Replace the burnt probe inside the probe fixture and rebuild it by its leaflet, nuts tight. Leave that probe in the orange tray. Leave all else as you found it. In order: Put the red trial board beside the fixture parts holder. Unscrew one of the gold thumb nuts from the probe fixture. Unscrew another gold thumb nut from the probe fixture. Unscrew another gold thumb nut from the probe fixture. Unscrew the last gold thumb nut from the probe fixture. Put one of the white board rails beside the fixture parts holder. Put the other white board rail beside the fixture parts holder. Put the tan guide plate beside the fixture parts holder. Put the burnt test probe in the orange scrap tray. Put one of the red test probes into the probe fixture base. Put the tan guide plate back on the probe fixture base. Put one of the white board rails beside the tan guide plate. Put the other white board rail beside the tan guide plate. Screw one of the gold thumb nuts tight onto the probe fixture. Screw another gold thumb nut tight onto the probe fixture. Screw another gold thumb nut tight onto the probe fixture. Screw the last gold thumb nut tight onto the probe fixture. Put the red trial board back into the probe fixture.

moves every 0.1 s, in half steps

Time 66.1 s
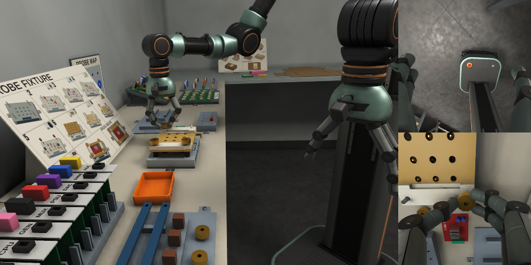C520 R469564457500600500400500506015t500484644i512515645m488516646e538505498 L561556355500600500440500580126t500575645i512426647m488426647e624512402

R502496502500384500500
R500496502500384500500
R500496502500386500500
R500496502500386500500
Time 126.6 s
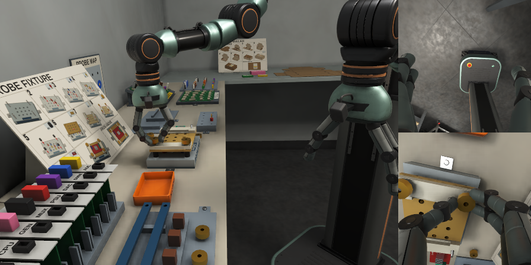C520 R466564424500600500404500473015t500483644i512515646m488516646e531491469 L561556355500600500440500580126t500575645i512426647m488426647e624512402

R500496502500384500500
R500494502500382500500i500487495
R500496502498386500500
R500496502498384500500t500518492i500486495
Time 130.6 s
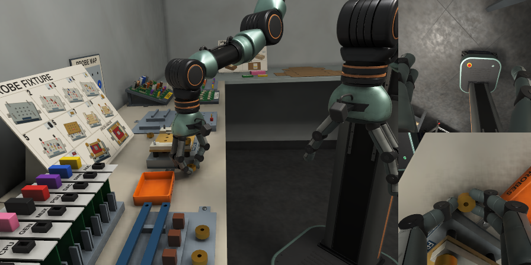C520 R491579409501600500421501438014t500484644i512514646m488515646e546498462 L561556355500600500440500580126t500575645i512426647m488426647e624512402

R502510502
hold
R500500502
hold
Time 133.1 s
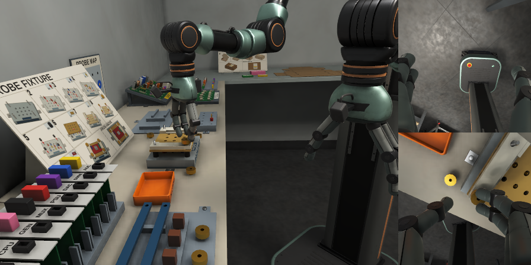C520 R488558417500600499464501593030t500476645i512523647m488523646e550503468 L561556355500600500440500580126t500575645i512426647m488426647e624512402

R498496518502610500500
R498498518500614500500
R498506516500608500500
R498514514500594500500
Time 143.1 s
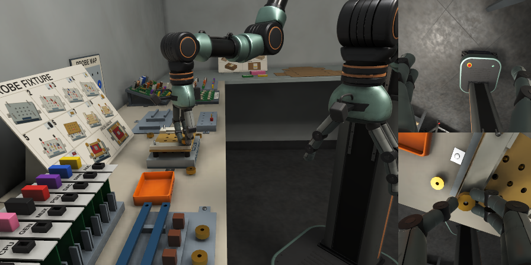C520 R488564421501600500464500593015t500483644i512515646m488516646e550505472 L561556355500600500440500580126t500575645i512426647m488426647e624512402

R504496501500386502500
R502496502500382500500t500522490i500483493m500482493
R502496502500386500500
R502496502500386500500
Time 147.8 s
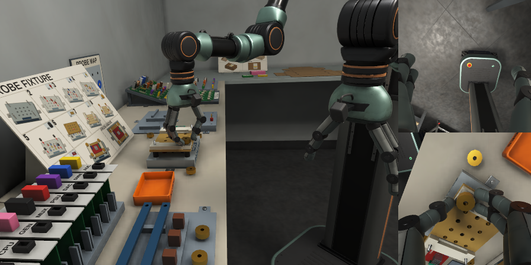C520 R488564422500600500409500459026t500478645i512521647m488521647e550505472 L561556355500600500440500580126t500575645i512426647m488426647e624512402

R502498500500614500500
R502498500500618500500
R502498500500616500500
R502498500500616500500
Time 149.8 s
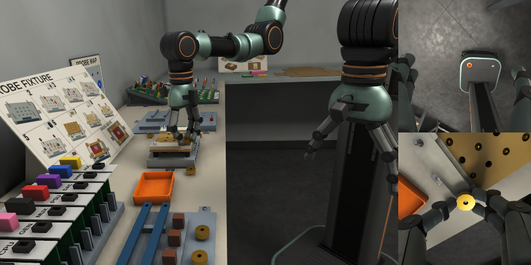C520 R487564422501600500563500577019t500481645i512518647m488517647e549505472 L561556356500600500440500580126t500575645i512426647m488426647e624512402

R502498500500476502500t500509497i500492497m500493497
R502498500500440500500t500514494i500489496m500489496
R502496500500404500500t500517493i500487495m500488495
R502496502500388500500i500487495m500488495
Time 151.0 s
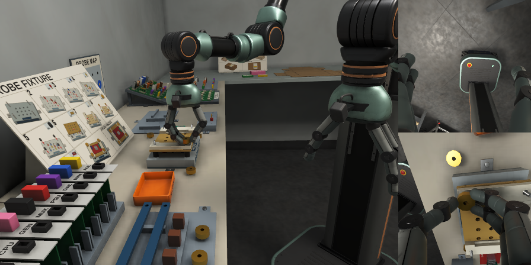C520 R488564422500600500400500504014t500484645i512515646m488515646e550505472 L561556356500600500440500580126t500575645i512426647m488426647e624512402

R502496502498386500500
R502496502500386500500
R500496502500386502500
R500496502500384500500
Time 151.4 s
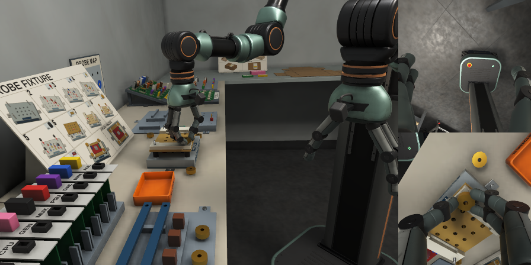C520 R488564422500600500423500436014t500484645i512515646m488514646e550505472 L561556356500600500440500580126t500575645i512426647m488426647e624512402

R500496502500384500500t500516493i500488495m500488495
R500496500500382500500
R500496500500384500500
R500496500500384500500
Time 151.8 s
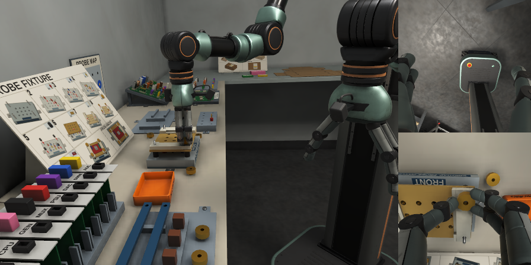C520 R487564422500600500508500400014t500484645i512515646m488514646e550505472 L561556356500600500440500580126t500575645i512426647m488426647e624512402

R502496500500386500500
R502496500500384500500
R502496500498386500500
R502496500498386500500
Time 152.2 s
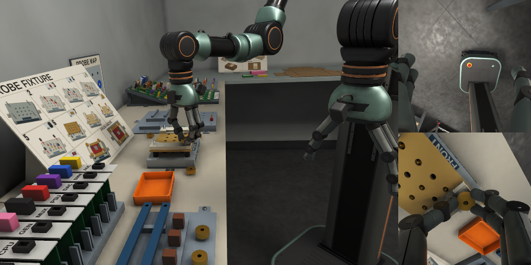C520 R487564422500600500573500432014t500484645i512515646m488514646e549505472 L561556355500600500440500580126t500575645i512426647m488426647e624512402

R502496500500384502500
R502496500500384502500
R502496500500384500500
R502496500500388500500
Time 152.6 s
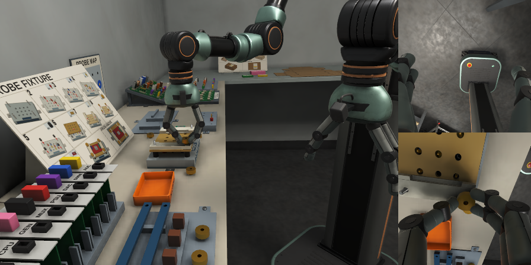C520 R487564422500600500598500520014t500484645i512515646m488514646e549505472 L561556355500600500440500580126t500575645i512426647m488426647e624512402

R502496500500416500500
R502496500500462500500
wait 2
Rt500511496i500492497m500492497
Rt500503499i500498499m500498499
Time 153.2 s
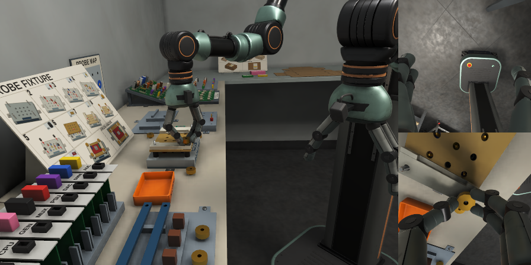C520 R487563422501600500589500545015t500483645i512516646m488515646e549505472 L561556356500600500440500580126t500575645i512426647m488426647e624512402

Rt500499500i500501500m500501500
R502498502500502502500t500497500i500502500m500502500
R502498502500510500500t500496500i500503500m500503500
R502498502500526500500t500497500
R502498502500560500500
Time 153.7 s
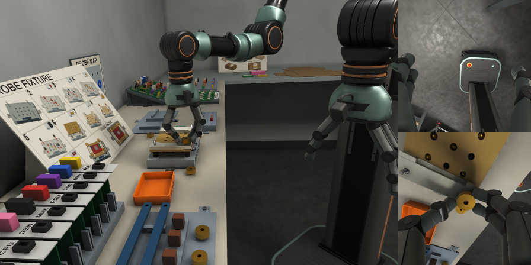C520 R487563422500600500592500540021t500480645i512519646m488518646e549505472 L561556355500600500440500580126t500575645i512426647m488426647e624512402

R502498504500594500500t500501500
R502498504500610500500t500501500i500501500m500502500
R502498504500616500500t500499500
R502498502500616500500i500501500m500502500
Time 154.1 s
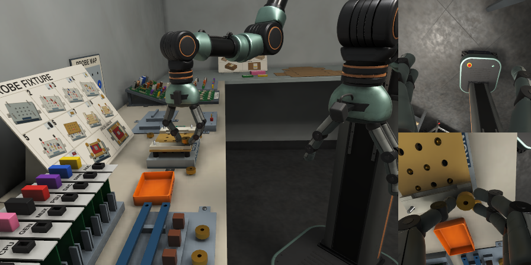C520 R487563422500600500593500463023t500480645i512520646m488520646e549505472 L561556355500600500440500580126t500575645i512426647m488426647e624512402

R502498502500616500500i500501500
R502498502500614500500
R504498501500616500500
R504498501500616500500t500499500
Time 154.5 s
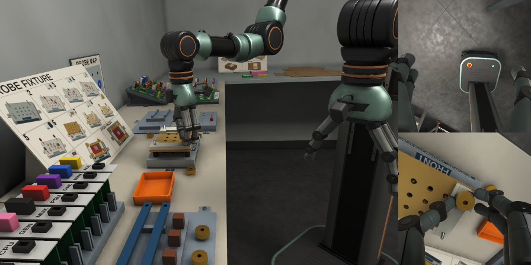C520 R487563422500600500543500410026t500478645i512521646m488521646e550505472 L561556355500600500440500580126t500575645i512426647m488426647e624512402

R504498501500614500500
R504498501500614500500
R504498501500618500500
R502498502500614500500
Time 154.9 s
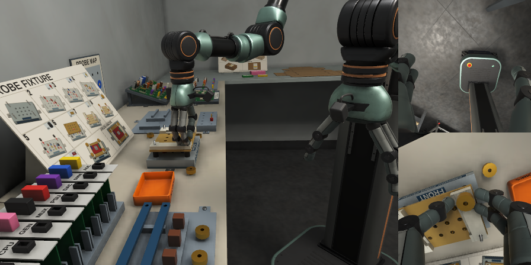C520 R488563422500600500452500412027t500477645i512521646m488521646e550505472 L561556355500600500440500580126t500575645i512426647m488426647e624512402

R502498500500616500500
R502498500500616500500
R502496500500616500500
R502496500500614500500
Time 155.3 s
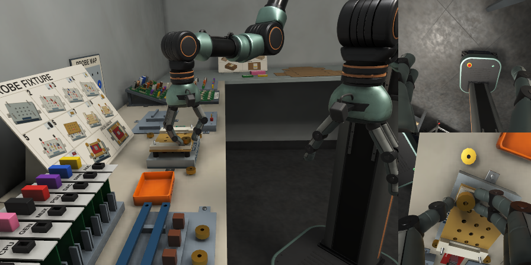C520 R488563422500600500403500477027t500477645i512521646m488521646e550505472 L561556355500600500440500580126t500575645i512426647m488426647e624512402

R502498500500618500500
R502498500500618500500
R502498500500616500500
R502498500500614502500
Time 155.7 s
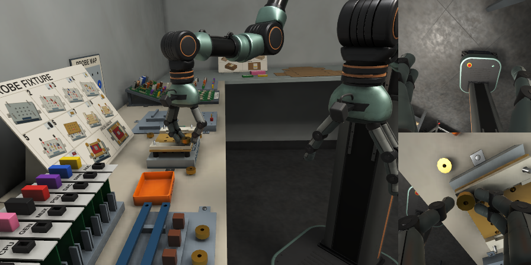C520 R488563422501600500414500551027t500477645i512521646m488521646e550505472 L561556355500600500440500580126t500575645i512426647m488426647e624512402

R500498500500614502500
R500498500500614500500
R500498500500616500500
R500498502500616500500
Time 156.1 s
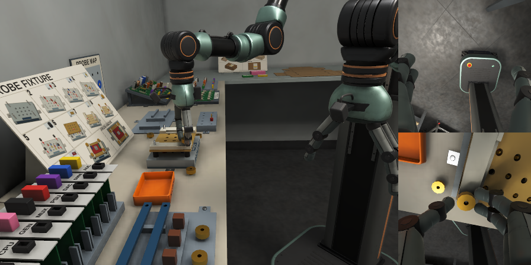C520 R487563421500600500490500600027t500477645i512521646m488521646e550505471 L561556355500600500440500580126t500575645i512426647m488426647e624512402

R500498502500616500500
R500498502500614500500
R500496502500580500500
R502496502500536500500
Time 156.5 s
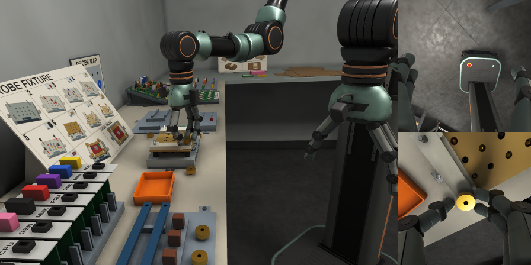C520 R487563422500600500561500579027t500477645i512521646m488521646e549505472 L561556355500600500440500580126t500575645i512426647m488426647e624512402

hold
hold
Ri500499500m500499500
Rt500504500i500495500m500496500
hold
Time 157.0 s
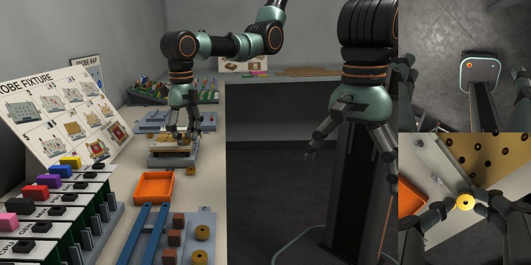C520 R487563422500600500564500577023t500479645i512519647m488519646e549505472 L561556355500600500440500580126t500575645i512426647m488426647e624512402

R502498500500498500500i500495500m500496500
R502498500500490500500t500504500m500497500
R502498500500474500500t500508497i500493497m500494498
R502498502500440500500t500517493i500486494m500487495
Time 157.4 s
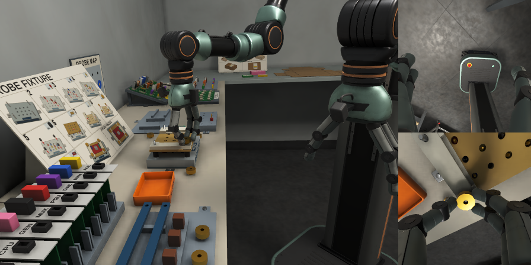C520 R487563421501600500552500585018t500482645i512517647m488516646e549505471 L561556356500600500440500580126t500575645i512426647m488426647e624512402

R502498502498406500500t500520490i500482492m500485493
R502498502498388500500t500515494i500485495m500490496
R502496502500384502500t500516493i500484494m500489496
R502496500500386502500
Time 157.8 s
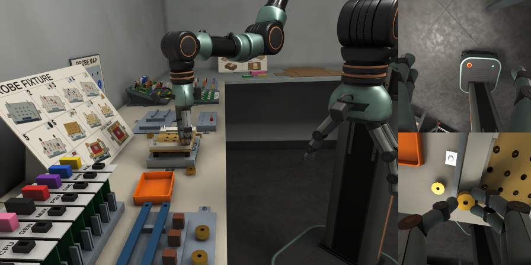C520 R488563422500600500485500599015t500483644i512516646m488514645e550505472 L561556356500600500440500580126t500575645i512426647m488426647e624512402

R502496500500384500500
R502496502498386500500
R502496502498386500500t500519492i500482493m500487495
R502496500500386500500t500522490i500480492m500485494
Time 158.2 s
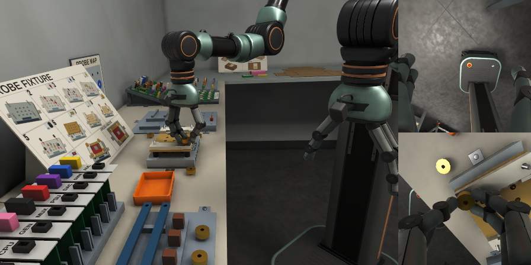C520 R488563422500600500411500545015t500483644i512516646m488514645e550505472 L561556356500600500440500580126t500575645i512426647m488426647e624512402

R502496500500384500500t500516493i500485494m500489496
R502496502500386500500t500517493i500484494
R502496502500384500500t500519491i500482493m500487495
R502498502500384500500t500520491m500486495
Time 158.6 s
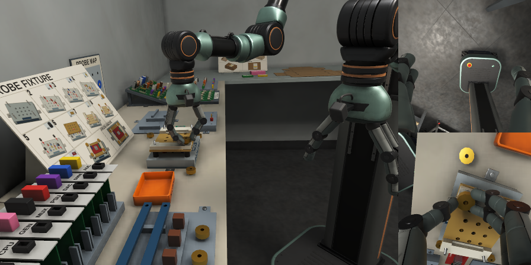C520 R488563422500600500407500463015t500483644i512516646m488514645e550505472 L561556356500600500440500580126t500575645i512426647m488426647e624512402

R502498502500384500500t500516493i500485494m500490496
R502496502500384500500t500517493i500484494m500489496
R502496502500384500500t500515494i500486495m500490497
R502498500500382500500
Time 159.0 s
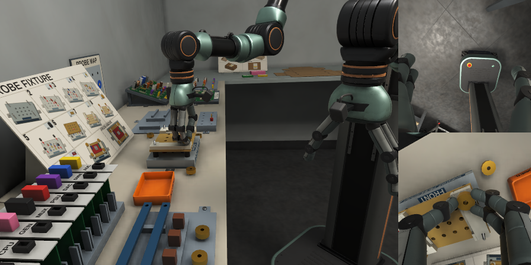C520 R487563422500600500467500406015t500483644i512516646m488514646e550505472 L561556355500600500440500580126t500575645i512426647m488426647e624512402

R502498500500384500500
R502496502500386500500
R502498500500384500500t500517493i500485494m500490496
R502498500500386500500t500519491i500483493m500487494
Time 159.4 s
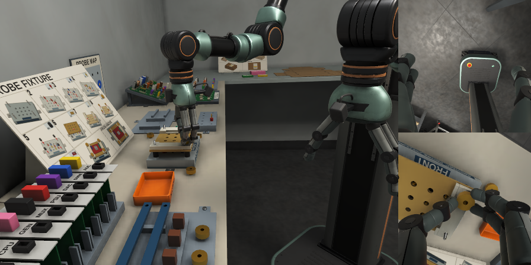C520 R487563422500600500548500412015t500483645i512516646m488514646e550505472 L561556355500600500440500580126t500575645i512426647m488426647e624512402

R502498500500384500500t500517493i500484494m500489496
R502498500500384500500t500519491i500483493m500488495
R502496500500384500500t500517492i500485494m500490496
R502498500500384502500t500513495i500488496m500493498
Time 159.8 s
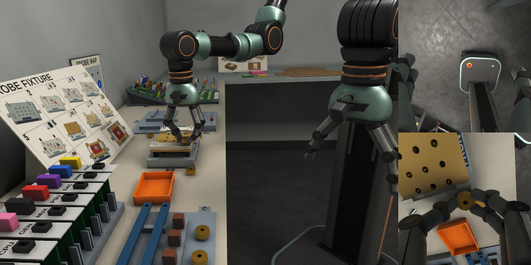C520 R487563422501600500597499478015t500483644i512516646m488514646e549505472 L561556356500600500440500580126t500575645i512426647m488426647e624512402

R502498500500382502500
R502496500500384500500i500487495m500492497
R502498500500416500500m500492497
R500498502500462500500
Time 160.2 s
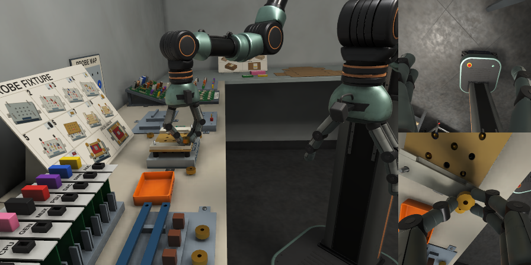C520 R487563422500600500590500545015t500483645i512516646m488514646e549505472 L561556356500600500440500580126t500575645i512426647m488426647e624512402

hold
Rt500512495i500488495m500493497
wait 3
Rt500514494i500487495m500491497
Rt500517493i500485494m500489496
Rt500519491i500483493m500487495
Rt500520491i500482493
R501498504t500513495i500487495m500491497
Rt500509497i500491497m500494498
Rt500502499i500498499m500499499
Rt500499500i500501500m500501500
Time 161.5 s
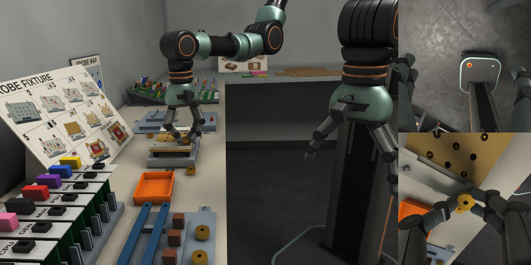C520 R487563422500600500589500545017t500482645i512517646m488515646e549505472 L561556355500600500440500580126t500575645i512426647m488426647e624512402

Rt500498500i500502500m500502500
R500498502500502500500t500497500i500503500m500503500
R500498502500504500500
R500498502500518500500
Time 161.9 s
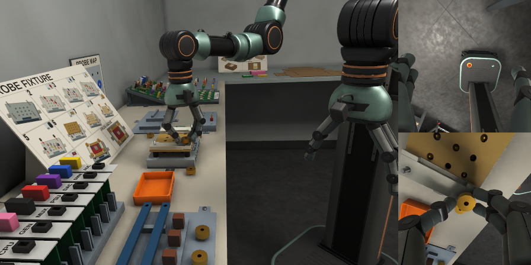C520 R487563422500600500591500542023t500479645i512520646m488519646e549505472 L561556355500600500440500580126t500575645i512426647m488426647e624512402

R502498502500560500500t500500499
R502498502500596500500t500501500
R502498502500610500500
R502498502500614502500
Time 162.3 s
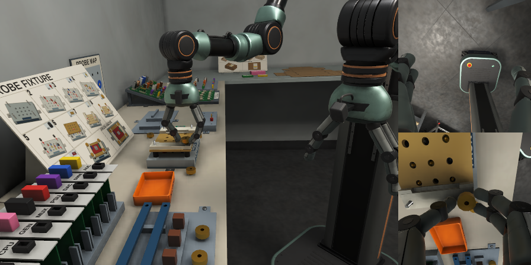C520 R487563422500600500597500475023t500480645i512520647m488519646e549505472 L561556356500600500440500580126t500575645i512426647m488426647e624512402

R502498504500614500500
R504498503500616500500t500499500m500501500
R502498502500618500500
R502498502500616500500m500501500
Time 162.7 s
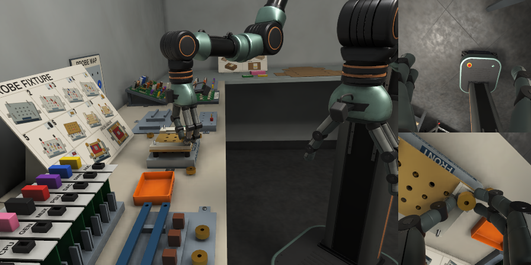C520 R487563422500600500555500416024t500480645i512520647m488520646e549505472 L561556355500600500440500580126t500575645i512426647m488426647e624512402

R502498502500616500500t500499500i500501500
R504498501500614500500t500499500m500501500
R504498501500614500500
R504498499500614500500t500499500
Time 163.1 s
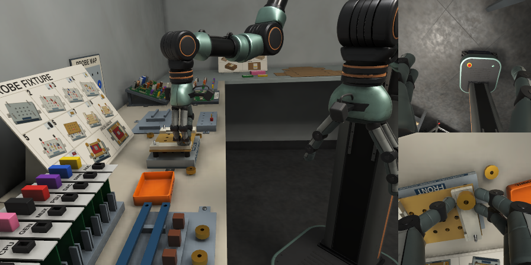C520 R487563422500600500464500407026t500478645i512521647m488521646e550505472 L561556355500600500440500580126t500575645i512426647m488426647e624512402

R504498499500618500500
R504498499500616500500
R502498500500614500500
R502498500500614500500
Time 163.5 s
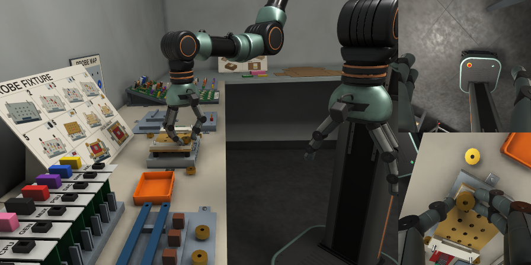C520 R487563422500600500406500466026t500478645i512521647m488521646e550505472 L561556355500600500440500580126t500575645i512426647m488426647e624512402

R502498500500618500500
R502498500500614500500
R502498500500612500500
R502498500500614500500
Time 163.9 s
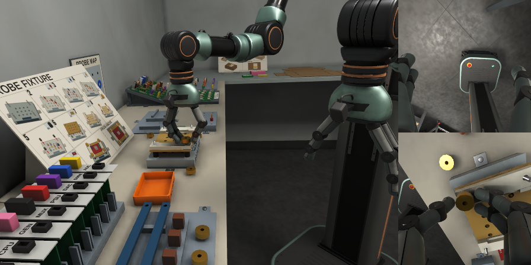C520 R487563422501600500412501547026t500478645i512521647m488521646e550505472 L561556355500600500440500580126t500575645i512426647m488426647e624512402

R502498500500602500500
R500498500500562502500
hold
hold
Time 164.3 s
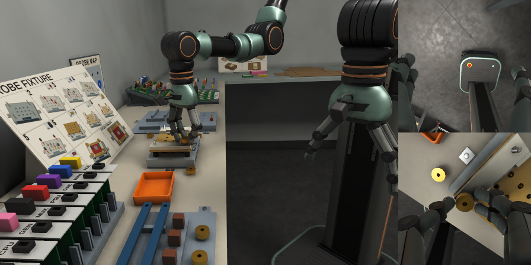C520 R487564422500600500435500576026t500478645i512521647m488521646e550505472 L561556355500600500440500580126t500575645i512426647m488426647e624512402

hold
hold
hold
R504498501
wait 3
R502498500t500504500i500495500m500496500
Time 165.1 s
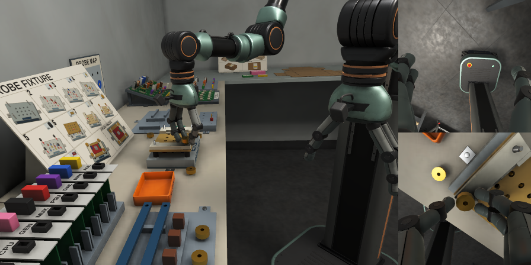C520 R488564422500600500435500576026t500478645i512521647m488521646e550505472 L561556355500600500440500580126t500575645i512426647m488426647e624512402

hold
Ri500495500
R502498502500498500500t500504501i500496500m500496501
R502498502500496500500t500503499i500497499m500498499
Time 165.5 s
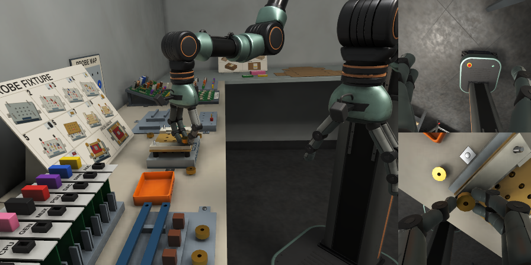C520 R488564422500600500434500576018t500482646i512517647m488517647e550505472 L561556355500600500440500580126t500575645i512426647m488426647e624512402

R502498502500488500500t500511496i500491497m500491497
R502498502500450500500t500519490i500484493m500485493
R502498502500410500500t500521490i500483493m500484494
R502496504500390500500t500521490i500483493m500484494
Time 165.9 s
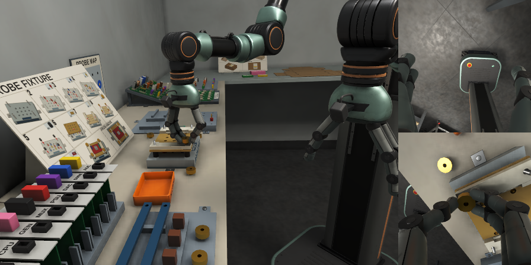C520 R488564422500600500408500539014t500484644i512515646m488515646e550505472 L561556355500600500440500580126t500575645i512426647m488426647e624512402

R502496504500386500500
R501496504500386500500
R501496504500382500500
R500496502500384500500
